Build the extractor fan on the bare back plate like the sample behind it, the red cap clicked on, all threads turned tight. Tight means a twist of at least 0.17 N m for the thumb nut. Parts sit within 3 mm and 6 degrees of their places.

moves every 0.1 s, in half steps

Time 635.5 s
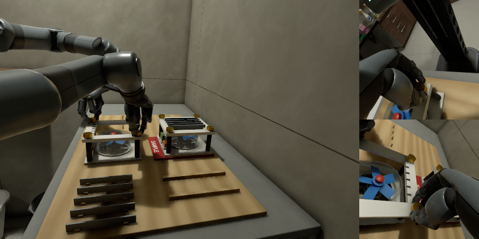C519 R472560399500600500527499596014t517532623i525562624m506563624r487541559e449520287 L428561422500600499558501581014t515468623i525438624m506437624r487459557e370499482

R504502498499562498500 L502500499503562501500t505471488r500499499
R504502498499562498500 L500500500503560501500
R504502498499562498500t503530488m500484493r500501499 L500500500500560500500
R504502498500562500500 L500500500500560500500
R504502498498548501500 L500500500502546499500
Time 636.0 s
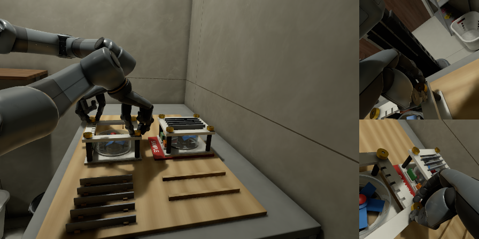C519 R472560399501600501576499565014t517532624i525562624m506563624r486542556e447526293 L429561422500600499594500535014t515468623i525438624m506437624r487458557e383504477

R503502496497522499500 L500500500502520499500
hold
hold
R500500500500500500500 L500500500501500502500
hold
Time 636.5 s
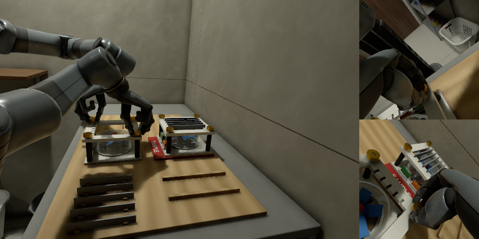C519 R472560399501600500582499557014t517532624i525562624m506563625r486543556e447527295 L429561422500600500597500526014t515468623i525438624m506437624r487458557e384505476

hold
hold
R503502496498498501500t502526490i499488496m500486494 L500500500499496498500t505475491i499512496m500512495r500499500
R504502495498496501500t501511497i500495499m500494498 Lt502489497i500505498m500505498
Rt500499500i500501500m500501500 L500500500500496500500t500501500i500499500m500499500r500501500
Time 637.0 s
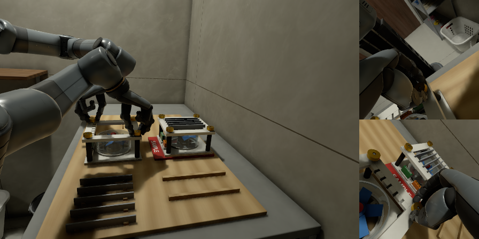C519 R472560399501600500581499558015t517531624i525562624m506563625r486543556e447527295 L429561422500600500596500527015t516468623i525438624m506437624r486457556e384505477

Rt500499500 L500500500t500501500r500501500
Rt500499500i500501500m500502500 Lt500501500i500498500m500498500
R501502497t499499500i500502500m500502500 Lt500501500i500498500m500498500
Rt499496500i500504500m500504500r500500501 Lt500504500i500496500m500496500r500500501
R499500498500498500500t499493500i501507500m500505500r500499505 Lt501507500i501494500m500494500r500501505
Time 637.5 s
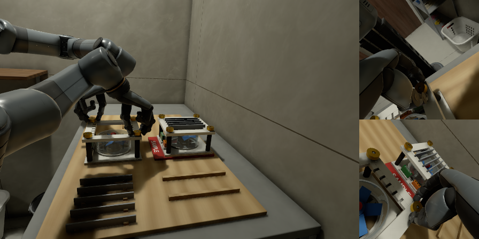C519 R472560399501600500581500559022t517528624i525566625m506566625r486543556e447527294 L429561422500600500596500529022t515472623i525434624m506433624r487458557e384505477

Rr500497506 L499498498t501505500i500496500
R502496499500490500500t500498500i500502500r500498507 L499496498500492500500t501503500m500498500r500501505
R502496499500460500500r500499505 L500494500500460500500m500501500r500501506
R499496498500426500500r500500504 L500496500500426500500t501500500
R499498498501408502500 L497498499500408500500
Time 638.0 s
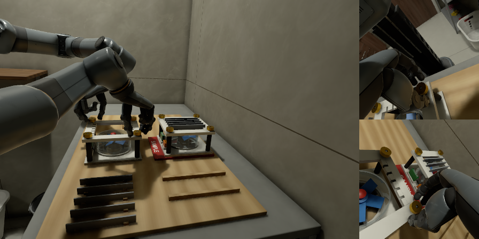C519 R473560399501600499566500575031t517523624i526570625m506570625r487540565e447524290 L429560422500600500588500548030t516477623i526430624m506430624r487460564e378503479

R502498499501404502500 L497500499499404498500e423466526
R502500499501402502500r500500501 L498502501499402498500
R500500500501408502500t500504500i500497500m500497500 L498502501497408499500t500498500i500502500m500502500
R500500500503444501500t500507500i500495500m500494500 L500502500497444499500t500495500i500504500m500504500
Ri500495500 L500502500m500504500
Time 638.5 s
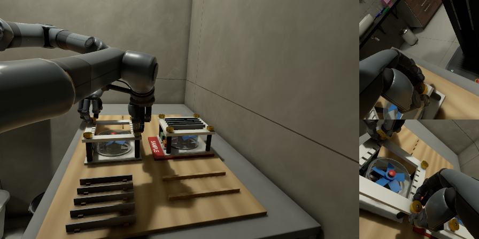C519 R473560399501600501485499599025t517526624i525568625m506568625r487540567e450517290 L428561422500600500519500598027t517475623i525432624m506432624r487460566e360494484

Rt500506500i499495500m500494500 L502502499500500500500t500496500i500504500m500504500
R502502499t500506500i500499500m500494500 Lt500496500i500504500m500504500
Rt500506500m500499500 Li500504500m500504500
Rt501511496i499493498m500495497r500500499 Lt500501500i500499500m500505500
Rt502522491i499487496m500490495r500500497 Lt501494499i500503499m500502499
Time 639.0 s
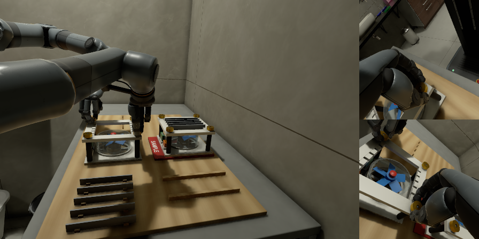C519 R473560398501600501484499599017t517532624i525566625m506564625r487540567e450517290 L428561422500600500519500598019t517472624i525435625m506437625r487460566e360495484

Rt503526489i499484495m500486494 L500500500t502482494i499509497m500507496r500499498
R500500500t503520492i499487496m500489495r500500497 Lt502477493i499511497m500508496r500500497
Rt503520493i499487496m500490496r500500497 Lt502479493
R500500500500514500500r500500497 L499500498500514500500i499511496m500509496r500500497
R500500500500538500500r500500497 L499500498500538500500r500500497
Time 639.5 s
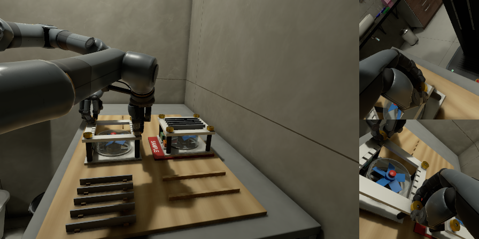C519 R473560399501600501489499599015t516533623i525565625m506562624r487540562e450517290 L428561422500600500523500597016t516469623i525436624m506438624r487460563e361495484

R500500500500552500500 L500500500500552500500
R500500500500558500500t503522492i499487496r500500497 L500500500500558500500t503477491i499512496m500510496r500500497e551520490
R500500500499558498500t504525490i499485495m500489495 L500498500503558501500t503478493i499512497m500509497
R500500500499558498500t504528488i499484494m500487494r500501498 L500498500503558501500r500499497
R500500500500558500500t504529488i499483495 L500500500500558500500
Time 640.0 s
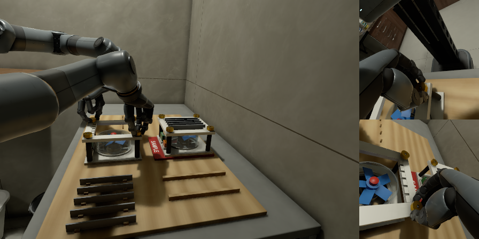C519 R472560399501600500535499594014t517533623i525565625m506562624r487540558e448520287 L429561422500600500565500576016t516469623i525436624m506438624r487460559e374501481

R502500499500560500500r500501499 L500500500500558500500t503480493i499511496r500499498
R503500501499560498500t504526489i499485495m500488495r500501499 L500500500502558499500r500499499
R503500501499558498500t504527488i499484494r500501499 L500500500503558501500r500499499e540506482
R502500499499544498500t504529487i499483494m500488494r500501499 L500500500501544502500e529494487
R502500499500522500500 L500500500500520500500t503476491i499512496m500509496r500499499
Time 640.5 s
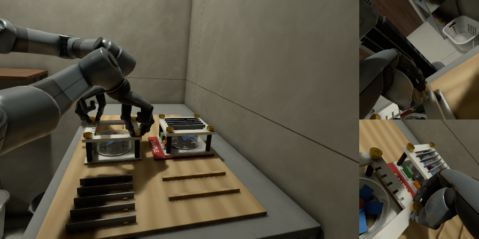C519 R472560399501600500580499560014t517532623i525565624m506561624r487542557e448525294 L429561422500600500596500528015t517469623i525436624m506439624r487458557e384504477

Rr500501500 Lt503474489i499514495m500510495
Lt503471488i499516495m500512494
hold
Lt501485496i499508498m500506498
L498500501500496500500t500501500i500500499m500500501
Li500499500m500499500
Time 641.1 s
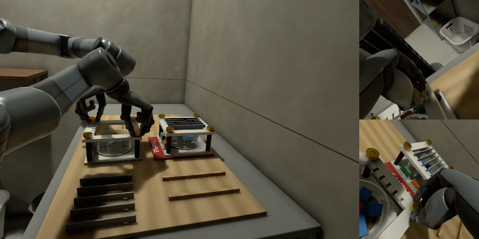C519 R472560399501600500582499557014t516532623i525565624m506562624r486543557e448526294 L429561422500600500596500527018t517471624i525436624m506438625r486457556e384504477

Lt500501500i500498500m500498500
Lt500501499i500498500m500498499
Lt500502500i500497500m500497500
Lt500505500i500496500m500493500r500501504
Lr500503506
L500498500500498500500t500503500m500496500r500502508
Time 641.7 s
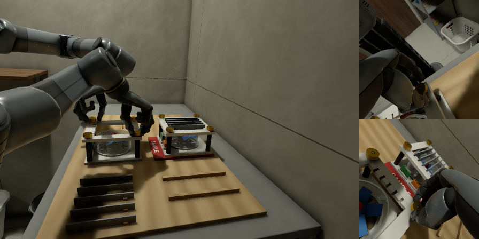C519 R472560399501600500582499557014t516532623i525565624m506562624r486543557e448526294 L429561422500600500596500528028t517476623i526431624m506431624r487459559e384504477

L500496500r500501506
L500496500500478500500r500500504
L500496500500442500500r500500503
L500498500500414500500e441476526
L498500501500404500500
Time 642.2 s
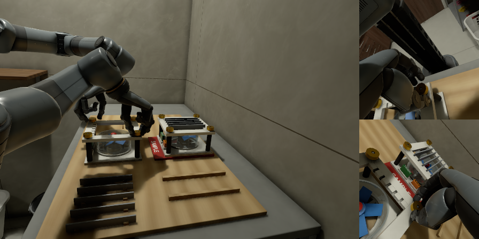C519 R472560399501600500582499557014t516532623i525564624m506562624r486543557e448526294 L428560422500600501578500563030t517477623i526430624m506430624r487460566e377501480

L498500501497402499500
L499500498497400499500
L500502500500424500500t500496500i500504500m500504500
Rt506530488m500488495 L500504500
Lt500496500i500504500m500504500
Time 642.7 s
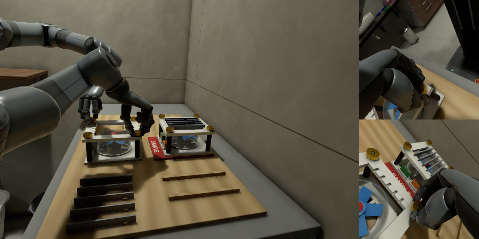C519 R472560399501600500582499558014t516532623i525565624m506562624r486543557e448526294 L428561422499600500518500598025t517474623i525433625m506433624r487460567e360494484

Lt500496500i500505500m500504500
Lm500504500
Lt500497500i500505500m500504500
Lt500501500i500501500m500501500
Lt501489497i500505498m500505498r500500499
Lt502478492i499511496m500510495r500500497
R502500499500508500500 L500500500500508500500t503470488i499515494m500514493
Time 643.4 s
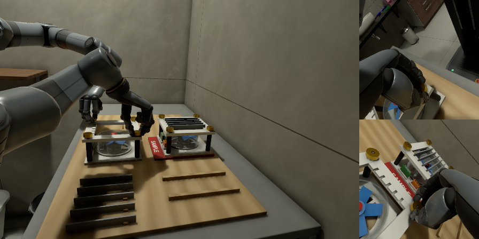C519 R472560399501600500582499558014t517532623i525565625m506561624r486543557e448526294 L428561422500600500519500598016t517469623i525438624m506436624r487460566e360494484

R502500499500520500500 L502500499500524500500t503472489i499514495r500500497
R502500499497528499500 L502500499500534500500i499515495m500514494r500500497e529512496
R503500501497532499500 L502498499500536500500r500500497
R502500499500526500500 L502500499500536500500t502473489r500500497
L502500499500538500500r500500497
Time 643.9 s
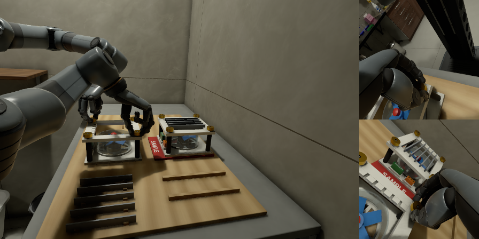C519 R472560399501600499593500537014t516532623i525564624m506561624r486543557e448528300 L428561422500600500546500589014t519468623i525438624m506437624r487460561e367497483

R502500499 L500500500500528500500
L500500500500514500500t501473489r500499497
hold
hold
R502500499500498500500t504523491i499488496m500491496 Lt500473489r500499499
